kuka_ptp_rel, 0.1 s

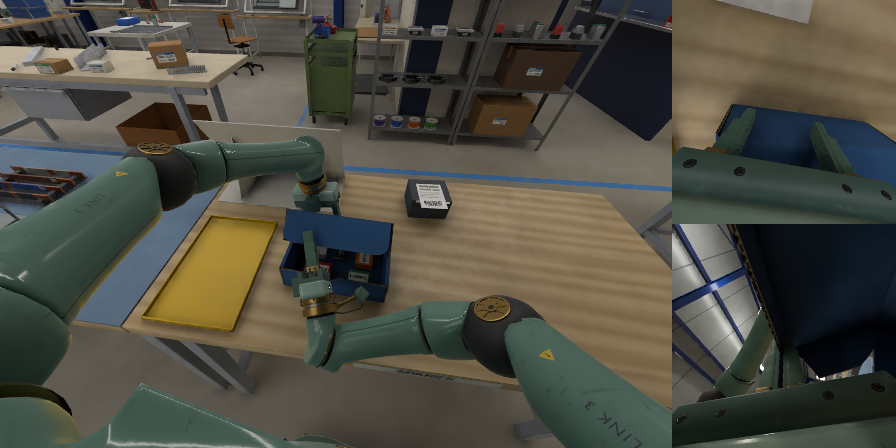R joints 66 -15 -129 70 -15 -115 66, 443 176 1028, 78 42 46, 49 5 -87, 2. L joints 85 25 -102 55 123 -78 -126, 595 196 920, 2 -18 -98, 9 -98 18, 70. Torso joints 389. Base. Head 17 46. Camera 126 23 1427, 67 20 -72, 28 -96 0

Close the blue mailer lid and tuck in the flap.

R: PTP_REL {A1 -0.13, A2 -0.01, A3 -0.12, A4 -0.42, A5 -0.21, A6 0.28, A7 0.35}
R: GRIP(16.1)
